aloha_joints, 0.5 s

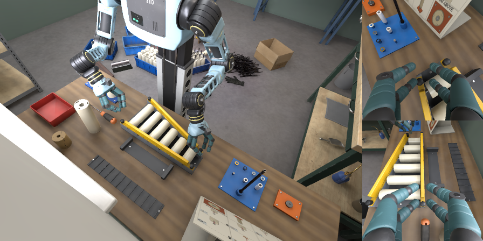R joints 12 11 -33 111 49 -86 45, 381 46 932, 0 67 -75, 100 0 0, 13, tips 19 -15 131, 19 15 131, -19 15 131, -19 -15 131. L joints -37 13 15 132 -11 -78 149, 304 434 858, 29 50 -82, 86 -51 0, 26, tips 19 21 131, 19 -21 131, -19 -19 132, -19 22 131. Torso joints 769. Base. Camera 688 528 1555, -53 -29 -80, -56 83 7
[-0.643, 0.230, 0.255, 2.299, -0.184, -1.359, 2.601, 0.23, 0.019, 0.021, 0.131, 0.019, -0.021, 0.131, -0.019, -0.019, 0.132, -0.019, 0.022, 0.131, 0.206, 0.198, -0.575, 1.943, 0.853, -1.497, 0.780, 0.12, 0.019, -0.015, 0.131, 0.019, 0.015, 0.131, -0.019, 0.015, 0.131, -0.019, -0.015, 0.131, 0.769, 0.000, 0.000, 0.000]

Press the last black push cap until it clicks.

[-0.662, 0.217, 0.254, 2.252, -0.197, -1.291, 2.615, 0.23, 0.019, 0.021, 0.131, 0.019, -0.021, 0.131, -0.019, -0.021, 0.131, -0.019, 0.022, 0.131, 0.206, 0.198, -0.576, 1.943, 0.853, -1.497, 0.779, 0.12, 0.019, -0.015, 0.131, 0.019, 0.015, 0.131, -0.019, 0.015, 0.131, -0.019, -0.015, 0.131, 0.769, 0.000, 0.000, 0.000]
